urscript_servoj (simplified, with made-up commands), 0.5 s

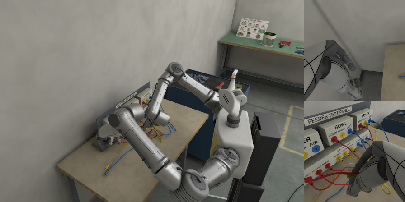R joints 118 37 -99 108 -98 99 5, 569 -70 223, 55 9 -83, 10 -99 -5, 1, tips 18 39 122, 19 62 124, 7 48 68, -12 46 60. L joints 115 87 -80 87 -84 83 -134, 602 350 462, 5 -17 -98, -96 -29 0, 10, tips 17 -32 122, 18 -70 124, 7 -47 80, -11 -43 71. Torso joints 654. Base. Camera 245 1027 1171, 20 -81 -54, -97 -24 1
right: servoj([2.0512, 0.6542, -1.7250, 1.8790, -1.7019, 1.7221, 0.0873])
right: rq_move(254)
right: set_thumb([0.018, 0.039, 0.122])
right: set_index([0.019, 0.062, 0.124])
right: set_middle([0.007, 0.048, 0.068])
right: set_ring([-0.012, 0.046, 0.060])
left: servoj([2.0101, 1.5211, -1.4021, 1.5215, -1.4643, 1.4492, -2.3356])
left: rq_move(230)
left: set_thumb([0.017, -0.032, 0.122])
left: set_index([0.018, -0.070, 0.124])
left: set_middle([0.007, -0.047, 0.080])
left: set_ring([-0.011, -0.043, 0.071])
set_torso([0.654])
set_base([0.000, 0.000, 0.0000])

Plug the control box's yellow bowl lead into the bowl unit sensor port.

right: servoj([2.0364, 0.8077, -1.8829, 1.7906, -1.6072, 1.7373, 0.1485])
right: rq_move(255)
right: set_thumb([0.019, 0.048, 0.119])
right: set_index([0.021, 0.053, 0.120])
right: set_middle([0.007, 0.049, 0.068])
left: servoj([2.0084, 1.5227, -1.4026, 1.5249, -1.4649, 1.4472, -2.3344])
left: set_thumb([0.016, -0.032, 0.122])
left: set_index([0.018, -0.069, 0.124])
left: set_middle([0.007, -0.047, 0.081])
left: set_ring([-0.011, -0.044, 0.072])
set_torso([0.655])
set_base([0.000, 0.000, -0.0002])
